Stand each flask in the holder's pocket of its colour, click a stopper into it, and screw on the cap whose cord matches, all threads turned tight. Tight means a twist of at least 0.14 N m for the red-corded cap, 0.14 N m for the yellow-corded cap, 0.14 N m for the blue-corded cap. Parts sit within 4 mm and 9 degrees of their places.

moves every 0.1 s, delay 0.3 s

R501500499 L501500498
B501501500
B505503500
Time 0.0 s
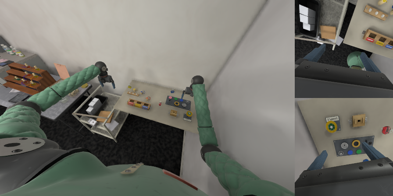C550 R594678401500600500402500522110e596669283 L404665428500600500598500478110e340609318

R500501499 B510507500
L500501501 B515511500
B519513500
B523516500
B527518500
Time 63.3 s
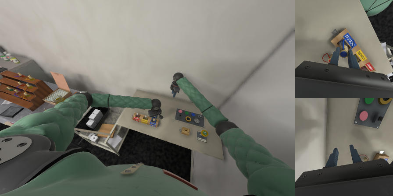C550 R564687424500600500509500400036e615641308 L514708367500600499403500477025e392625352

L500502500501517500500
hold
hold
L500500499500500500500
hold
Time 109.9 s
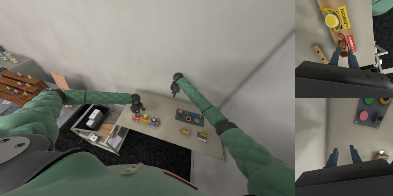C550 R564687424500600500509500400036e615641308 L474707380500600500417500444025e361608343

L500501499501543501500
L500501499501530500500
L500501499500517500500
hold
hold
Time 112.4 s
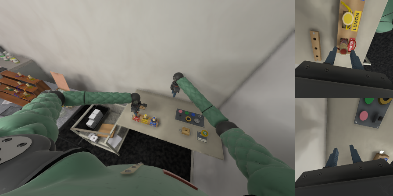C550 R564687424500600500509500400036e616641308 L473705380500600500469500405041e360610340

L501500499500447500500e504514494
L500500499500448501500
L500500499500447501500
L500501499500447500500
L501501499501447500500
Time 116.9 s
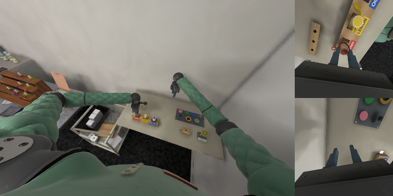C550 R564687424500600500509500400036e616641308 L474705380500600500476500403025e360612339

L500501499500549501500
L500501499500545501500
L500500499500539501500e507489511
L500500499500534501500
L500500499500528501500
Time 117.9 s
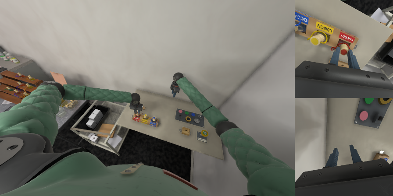C550 R564687424500600500509500400036e615641307 L473705380500600500402500518025e362600347

L500500499501506500500
L500500499500506500500
L501500499500499500500
hold
hold
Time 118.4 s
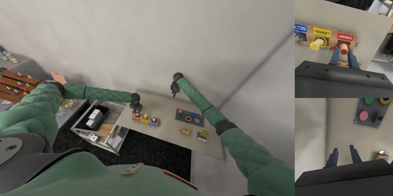C550 R564687424500600500509500400036e615641307 L473705380501600500406501535025e362599348

hold
hold
L501500498500492501500
L500500498500486500519
L500500499500490500500
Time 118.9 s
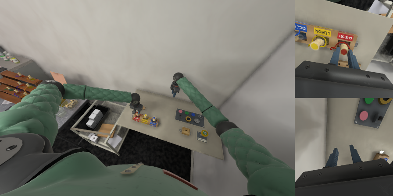C550 R564687424500600500509500400036e616641307 L474705380501600500406501534025e363599348

hold
hold
hold
hold
L501493499
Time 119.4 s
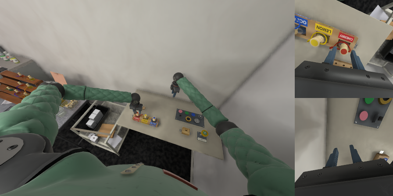C550 R564687424500600500509500400036e616641308 L473705380500600500402500520044e362600347

L501485499
L498473500
L492462503500500500536
L481458510
L470458516
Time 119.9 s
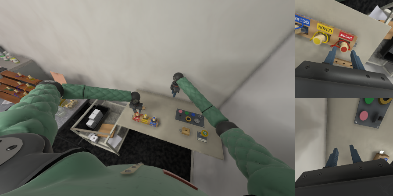C550 R564687424500600500509500400036e616641307 L473701380500600500402500521044e361599347

L463465519e478473490
L461472521
L468481517
L476487513
L487493508
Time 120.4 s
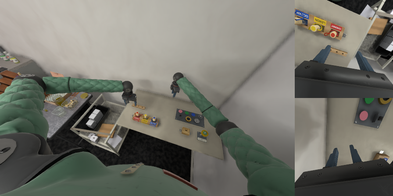C550 R564687424500600500509500400036e616641308 L459679389501600500402501521080e349585342

L496498502
hold
L500500499
hold
hold
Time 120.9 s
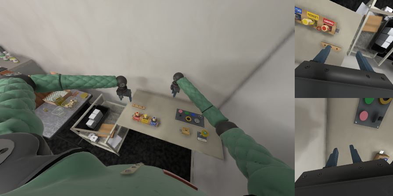C550 R564687424500600500509500400036e616641308 L450674394501600500402501521080e343580337

hold
hold
hold
hold
hold
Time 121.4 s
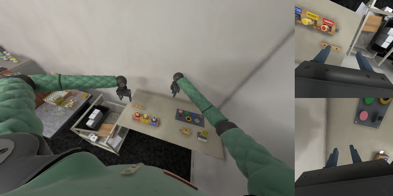C550 R564687424500600500509500400036e616641308 L449674394501600500402501521080e343580337

hold
hold
hold
hold
hold
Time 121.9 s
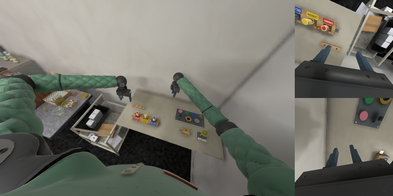C550 R564687424500600500509500400036e616641307 L449674394500600500402501521080e343580337

done
